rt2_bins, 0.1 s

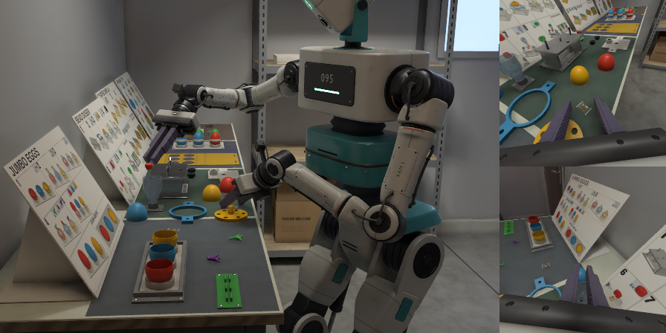R 506 -300 954, 71 41 -57, 50 -87 0, 15. L 298 -220 818, 9 -80 -59, -99 -12 0, 51. Base. Camera 1081 1181 1325, -50 -83 -24, -86 51 1

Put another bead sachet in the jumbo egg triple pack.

0 128 128 128 128 128 128 225 128 128 128 128 128 128 234 128 128 128
